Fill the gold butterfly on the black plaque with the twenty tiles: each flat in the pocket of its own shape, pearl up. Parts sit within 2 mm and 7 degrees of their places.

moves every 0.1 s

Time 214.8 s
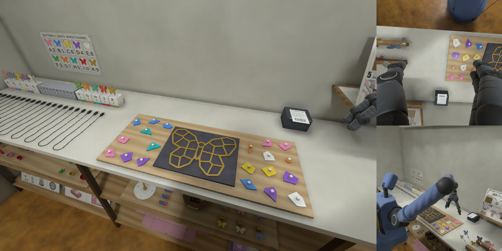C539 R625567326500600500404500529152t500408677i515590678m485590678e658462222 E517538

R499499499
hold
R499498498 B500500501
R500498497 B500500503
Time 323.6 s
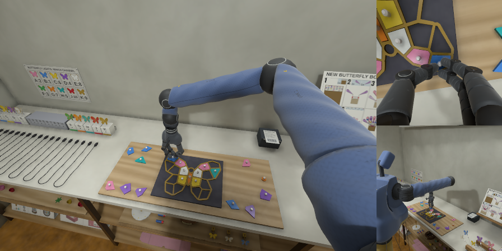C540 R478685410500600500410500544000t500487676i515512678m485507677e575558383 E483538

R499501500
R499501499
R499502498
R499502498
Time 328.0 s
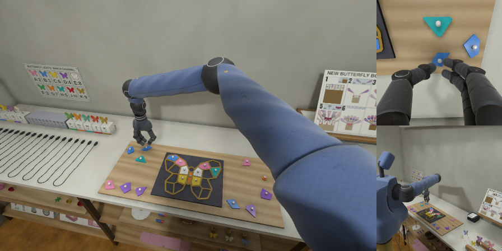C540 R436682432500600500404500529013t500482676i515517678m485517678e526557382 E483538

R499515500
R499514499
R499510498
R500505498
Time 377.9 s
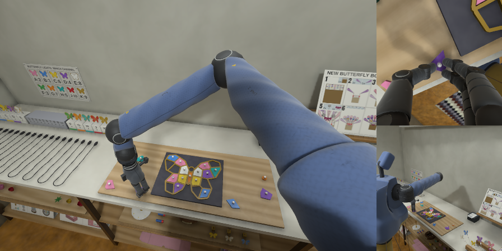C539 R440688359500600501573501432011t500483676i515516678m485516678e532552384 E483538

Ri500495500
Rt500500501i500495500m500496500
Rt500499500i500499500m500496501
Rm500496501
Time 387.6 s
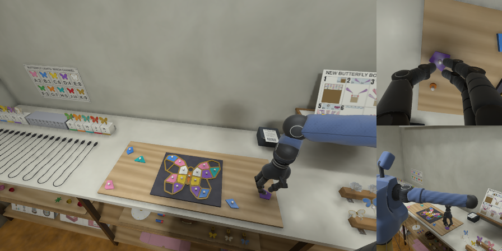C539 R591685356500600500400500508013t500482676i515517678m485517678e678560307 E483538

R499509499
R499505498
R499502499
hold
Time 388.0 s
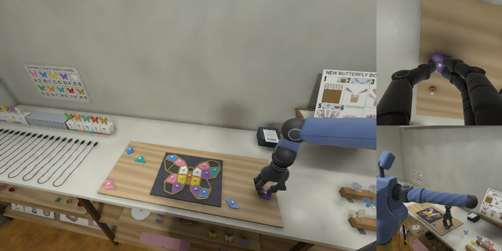C539 R591688356500600500400500508013t500482676i515517678m485517678e677560308 E483538

hold
Rt500504500i500496500m500495500
hold
Rt500504500i500496500
Rt500504500i500499500m500495500
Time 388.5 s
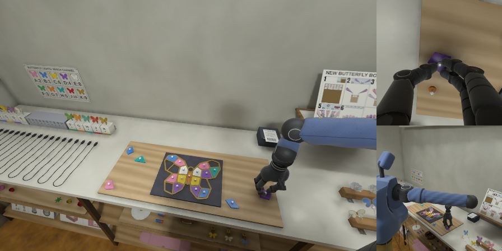C539 R591688357500600500400500508006t500485676i515514678m485512678e677560308 E483538

Rt500504500i500501500m500495500
Rt500499500m500495500
Rt500501499i500497499m500500499
Rm500501499
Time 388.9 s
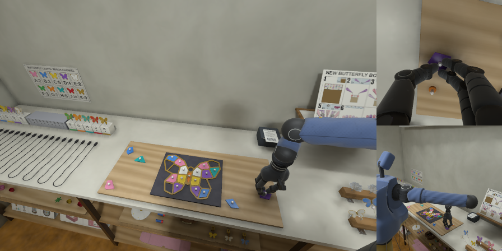C539 R591688357500600500400500508002t500487676i515515678m485508678e677560308 E483538

Rt500502499i500496499m500501499
R500498498
hold
R499498499
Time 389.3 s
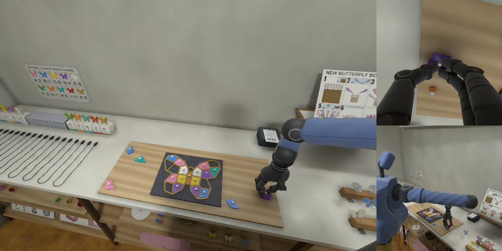C539 R591688356500600500400500508002t500487676i515513678m485509677e677560308 E483538

hold
hold
R499496499
R500493499
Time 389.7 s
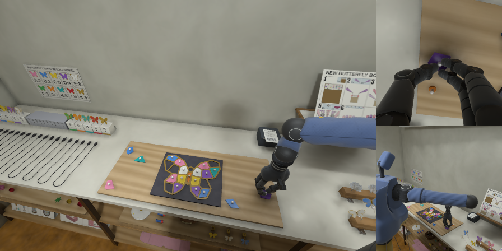C539 R591687356500600500400500508002t500487676i515513678m485508677e677560308 E483538

R499487499500499500500
R496479499
R487478502500495500500e497494508
R473485507500489500500e486492526
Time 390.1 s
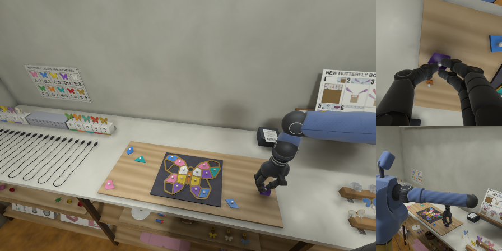C539 R587680358499600501400499502002t500487676i515513678m485508677e677559309 E483538

R461492512500485499500
R454497513499482499500
R452498513499480500500
R452498513500480501500
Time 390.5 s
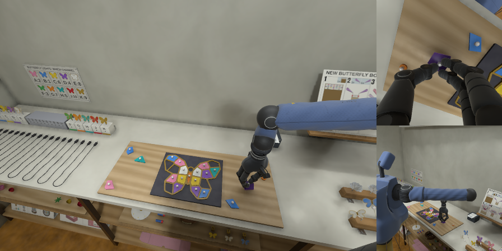C539 R567679363500600500403500474002t500487676i515513678m485508677e664556329 E483538

R452498512500480500500e463496544
R451498513500480500500e461494543
R451498514500480501500e461496538
R451499513500480501500e461498535
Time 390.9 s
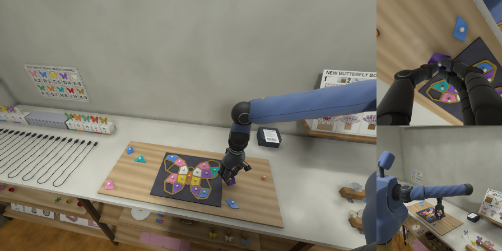C539 R546679370500600499416500446002t500487676i515513678m485509677e646554349 E483538

R450498513501480500500
R451498513501480500500
R451498513500480501500
R452498513500481501500e459498525
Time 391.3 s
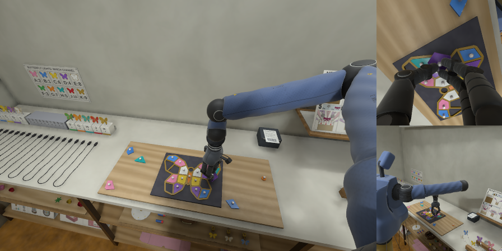C539 R525679376500600499436499423002t500487676i515513678m485509677e626554364 E483538

R451498513501480500500e456497525
R451498513501480500500e453498523
R451498513500480500500e456499520
R451499513500480500500e456500518
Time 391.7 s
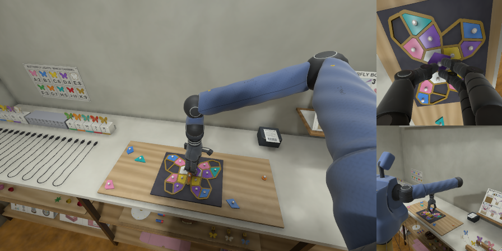C540 R504678382501600499463499407002t500487676i515513678m485509677e605550375 E483538

R451497514501480501500e455498516
R452497514501480501500
R458500511501483500500
R466501508501486500500
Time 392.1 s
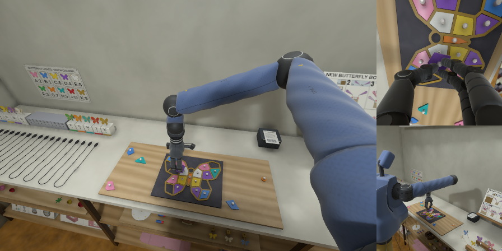C540 R485681388501600499490500400002t500487676i515513678m485509677e585553382 E483538

R476502505500490501500
R488508502500495501500
R497510500
R500508499
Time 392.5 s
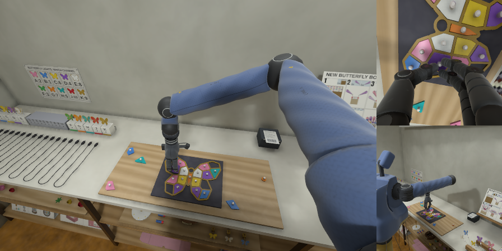C540 R480685390500600499497499400002t500487676i515513678m485509677e578555383 E483538

R499504499
hold
R499499498501500500500
hold
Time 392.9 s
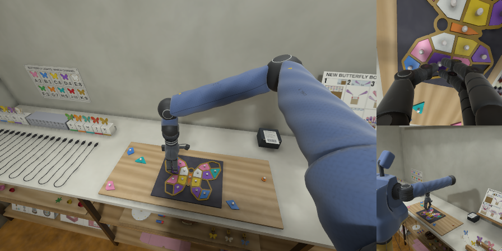C540 R480686390500600500497500400002t500487676i515513678m485509677e578556383 E483538

hold
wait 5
R499499499
R497500499500499500500
R497501498
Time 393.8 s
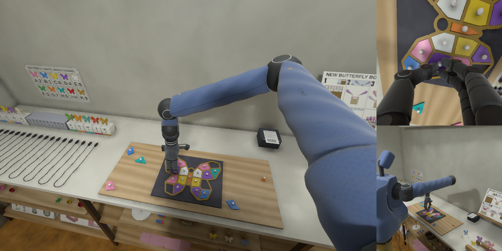C540 R479686390500600500498500400002t500487676i515513678m485509677e578556383 E483538

R498501498
R499501499
R500502499
R500502499
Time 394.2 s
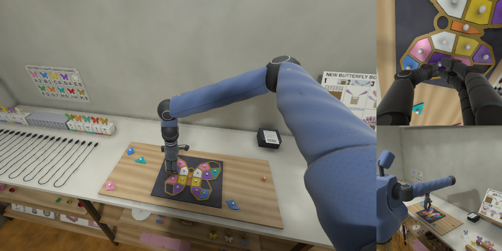C540 R479687390500600500498500400002t500487676i515513678m485509677e578557383 E483538

R499502499
R499501499
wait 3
Rt500501500i500499500
Rt500499500i500499500
Rt500498500i500502500m500502500
Rt500497500i500503500m500503500
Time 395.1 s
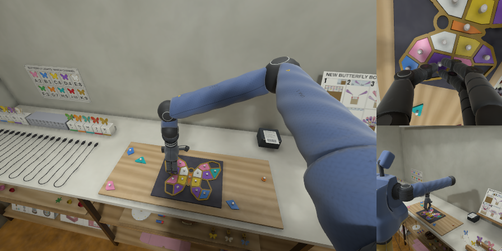C540 R479688390500600500498500400003t500486676i515514678m485509677e577557383 E483538

Ri500503500m500503500
Rt500498500
Ri500502500
hold
R499497499
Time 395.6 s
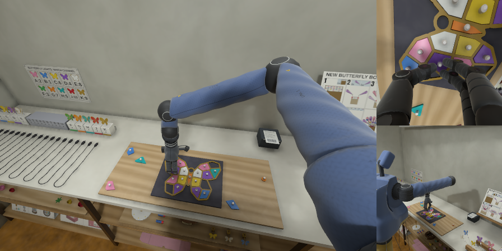C540 R479688390500600500498500400009t500483676i515517678m485512677e577557383 E483538

R499493499
R498488498i500499500m500503500
R496483497m500504501
R488485495500499500500t500499500m500504501
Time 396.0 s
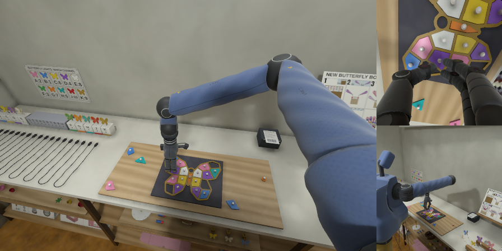C540 R478683389499600500498500400010t500483676i515516678m485514677e578555383 E483538

R475492492500497499500t500499501
R464498489500496499500i500500501e464500505
R455499486500496500500e459501505
R452498485500496500500m500501500e457503504
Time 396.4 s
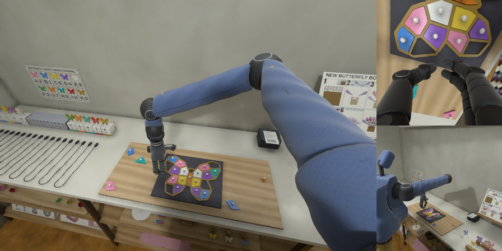C540 R461683385500600500504500400012t500482677i515517678m485516678e563555385 E483538

R453498485500496500500e455504501
R453499485500495500500
R453498485500495500500
R453499485501496500500
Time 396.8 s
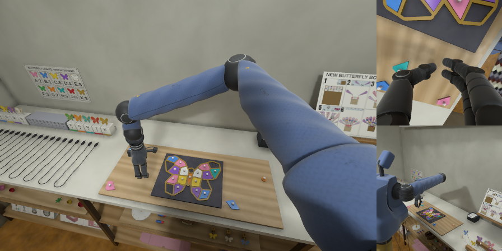C540 R441682379501600499511499401012t500482677i515516679m485517678e543556385 E483538

R453499486501496500500
R452499485500495501500e456503494
R452498485500495501500e455498492
R452498485501495500500e448486488
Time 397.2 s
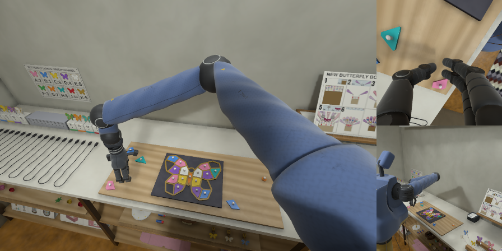C540 R420682373500600499518499402012t500482677i515516679m485517678e522556382 E483538

R453498486501496500500e448486485
R457499486501496501500
R463500488500496501500
R473498492
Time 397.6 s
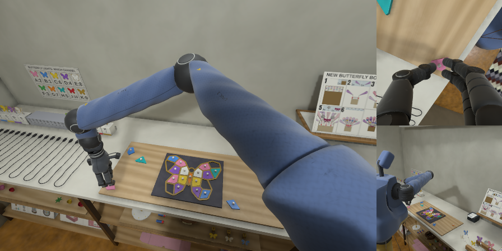C539 R403682368501600500524499403012t500482677i515516679m485517678e503553376 E483538

R485499495
R494499497501499500500
R498499498
hold
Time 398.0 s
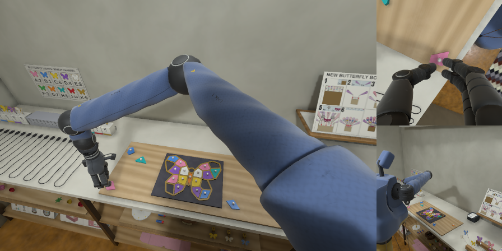C539 R400682367501600500525500403012t500482677i515516679m485517678e499553374 E483538

hold
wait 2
R499503499
R499507499
R499512499
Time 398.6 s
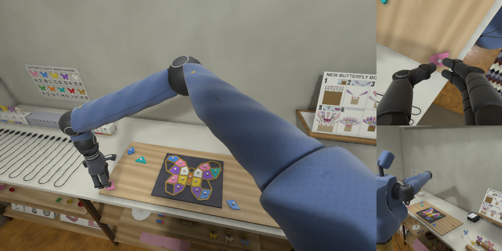C539 R400684367501600500525500403012t500482677i515516679m485517678e498554374 E483538

R500515499
R500515499
R499511499
R499506499
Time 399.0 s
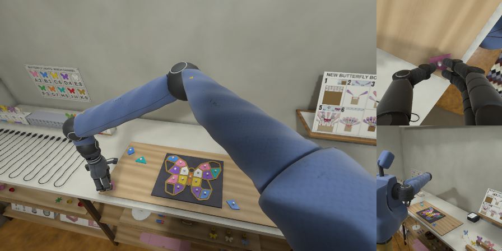C540 R400690367501600500525500403012t500482677i515516678m485517678e498559374 E483538

R500503498
Rt500499500i500501500
hold
R500503499
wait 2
Rt500503501i500497501m500497501
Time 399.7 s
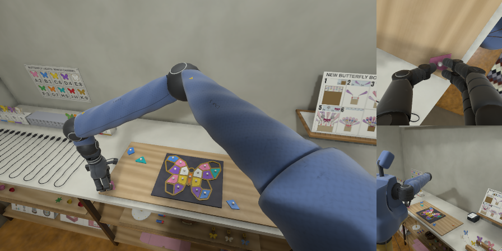C539 R399690368500600500525500403012t500482676i515516678m485517678e497559374 E483538

Rt500504500i500496500m500496500
Rt500504500i500495500m500496500
Rt500505500i500499500m500495500
Rt500505500m500496500
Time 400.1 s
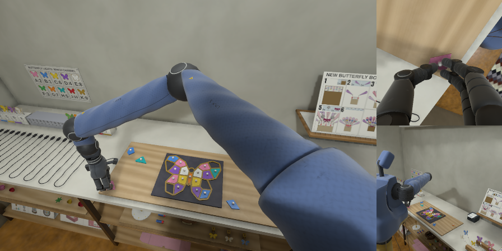C539 R399690368500600500525500403005t500486676i515514678m485512678e497559374 E483538

Rm500495500
Rt500501500i500499500m500499500
Rt500502499i500497499m500499499
hold
R500501498t500503499i500496499m500499499
R500499498
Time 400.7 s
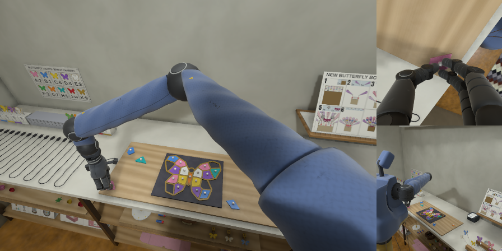C539 R399690368500600501525500403001t500488676i515515678m485508677e497559374 E483538

hold
hold
R500499498
R500498498
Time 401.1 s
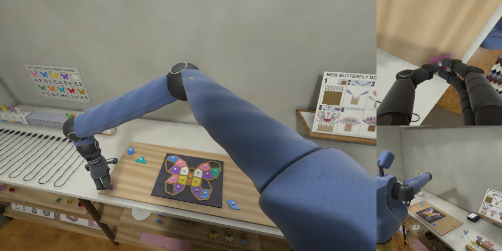C539 R400690367500600500525500403001t500488677i515515678m485508677e498559374 E483538

R500495498
R500491499
R502483499
R506477499
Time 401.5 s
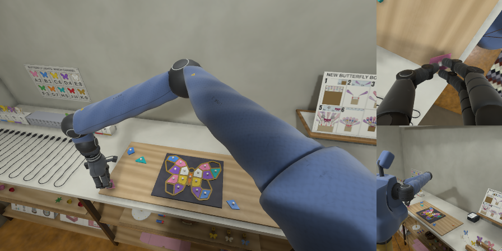C540 R401685367500600501525500403001t500489676i515515678m485508677e499556374 E483538

R519480499500501500500
R533488499499502500500
R544494500499503500500
R550498500500503500500e546497514
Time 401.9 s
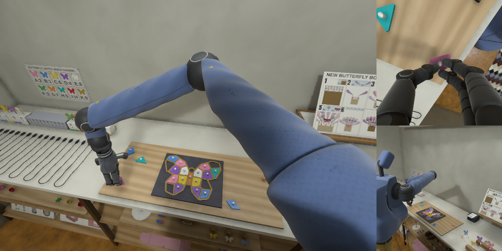C539 R416680367500600500522500402001t500489676i515515678m485508677e513552379 E483538

R552499499500503500500e546495512
R551499498499503499500
R550499499499503499500
R551501498499503499500
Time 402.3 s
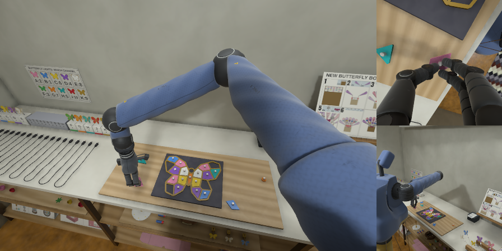C540 R439681367500600500517500401000t500489676i515515678m485508677e533551384 E483538

R552499500500503500500
R551499499500503500500e550497503
R550499499499504499500e548497501
R550499499499503499500e549500499
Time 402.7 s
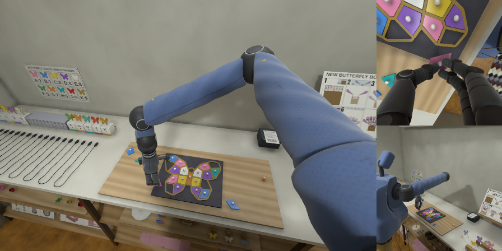C540 R461680367499600500512500401000t500489676i515515678m485508677e555549385 E483538

R551499500500503499500e549498497
R551499499500503499500e549498495
R550499499499503499500e551500493
R551499499499503499500e553499491
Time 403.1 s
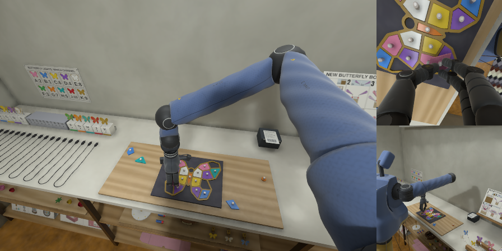C540 R484680367499600500507500400000t500489676i515515678m485508677e578548383 E483538

R552499499500503499500e555501488
R551499499500503500500e553499485
R550500498500503500500
R547498500500503499500
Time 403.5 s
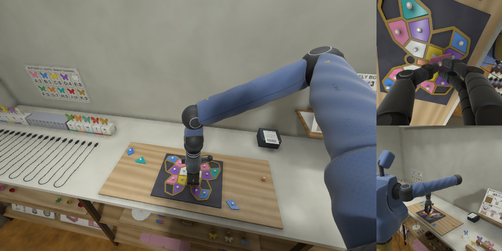C540 R507681367499600500503500400000t500489676i515515678m485508677e601548376 E483538

R540500499499503499500
R530500499
R518506499500501499500
R507510499
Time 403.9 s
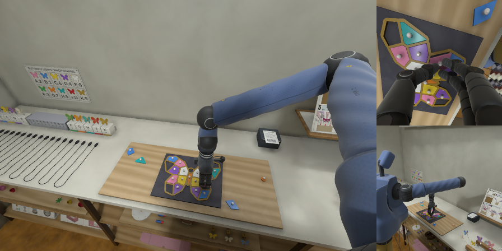C539 R518683367500600499500499400000t500489676i515515678m485508677e615550371 E483538

R501510499
R499507499e501504500
Re500501500
hold
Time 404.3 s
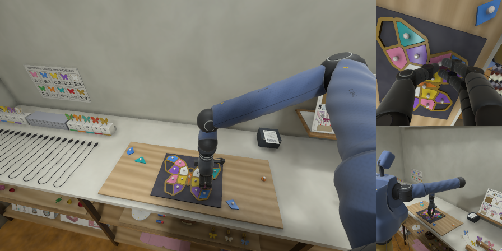C540 R518685367500600499500499400000t500489676i515515678m485508677e614551371 E483538

hold
hold
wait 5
R499499500500501500500
R497500501500503500500t500502499i500495498
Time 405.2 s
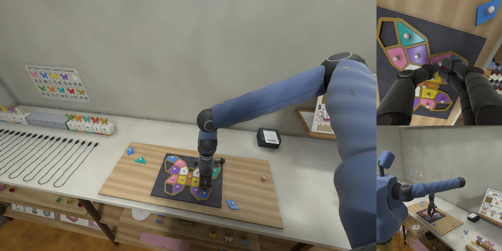C539 R518685368500600499500499400000t500489676i515515678m485508677e614551371 E483538

R497501501500504500500
R498501500
R499501499
R499502498
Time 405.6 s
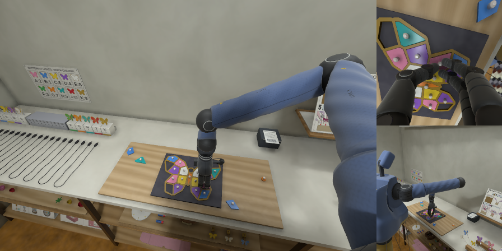C540 R518687368500600499496499400001t500488676i515514678m485508677e614552371 E483538

R499502498
R499498499
hold
hold
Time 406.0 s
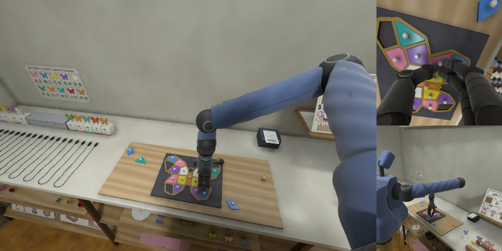C540 R517687368500600499496499400000t500488676i515514678m485508677e613552371 E483538

Ri500496499
hold
hold
hold
R500499498
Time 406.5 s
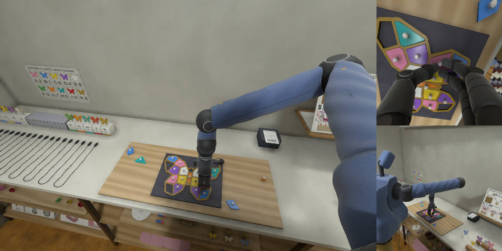C539 R517687368500600499496499400000t500488676i515514678m485508677e613552371 E483538

hold
hold
R499501499
R499502499
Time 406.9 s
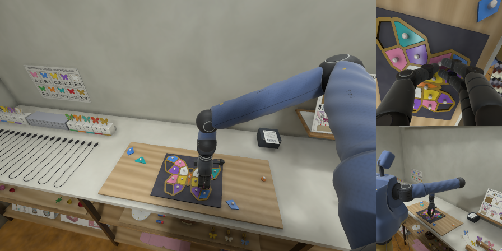C539 R518687368500600499496499400000t500488676i515514678m485508677e613552371 E483538

R500502499
hold
R499499499
R499499499
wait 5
Rt500501500i500498499
Rt500499500i500501500
Rt500498500i500502500m500502500
Rt500497500i500503500m500504500
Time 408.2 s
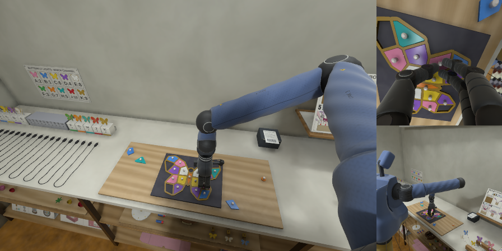C539 R518688368500600499496499400002t500488676i515516678m485508677e613553372 E483538

Rt500496500i500504500m500505500
hold
Rt500497500i500503500
Rt500497500
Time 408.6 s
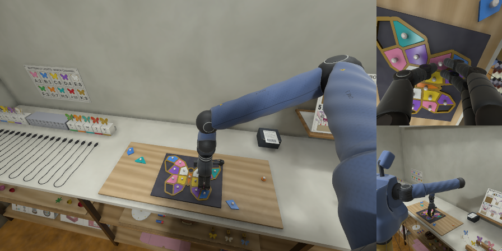C539 R518688368500600499496499400010t500484676i515519678m485513677e613553371 E483538

R500496499i500502500
R500492499
R500487498i500498500m500502500
R501483496500499500500i500497500m500503501
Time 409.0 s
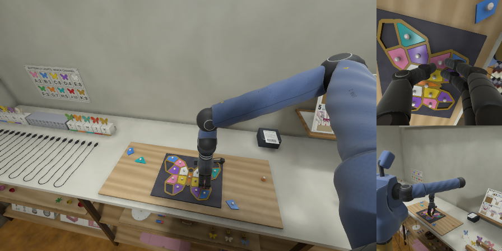C540 R518684368500600499496499400013t500482676i515520678m485514677e614551371 E483538

R509485490500496500500i500497500
R520493481500493500500i500498500
R529498474500491500500e531498483
R535499470501489499500e534501480
